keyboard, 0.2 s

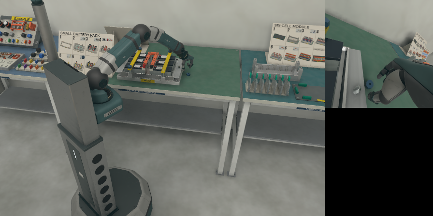R 160 1034 1733, -7 99 8, 80 0 60, 27, tips 15 18 125, 15 76 125, 6 43 74. Base. Camera 1947, -1 63 78, 100 1 0

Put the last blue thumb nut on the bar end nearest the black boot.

> s1
